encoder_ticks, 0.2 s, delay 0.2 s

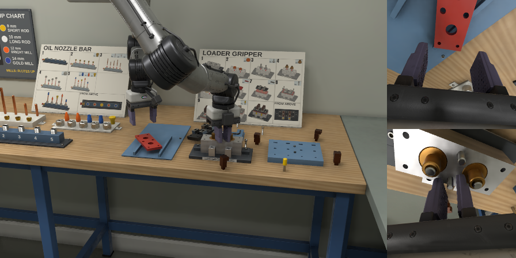R joints 40 24 -91 91 42 -72 -44, 363 -70 71, 0 0 -100, 87 49 0, 17. L joints -11 16 -71 112 -5 -93 17, 80 -3 91, 0 0 -100, -82 -58 0, 62. Torso joints 602. Base. Camera 500 -1310 573, -17 92 -36, 98 18 0
2499,2320,1017,3082,2525,1230,1545,17,1924,2228,1236,3318,1988,986,2242,62,602,0,0,2048

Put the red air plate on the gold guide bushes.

2504,2349,1033,3142,2528,1193,1593,57,1939,2201,1240,3272,1995,1003,2237,62,603,0,0,2048
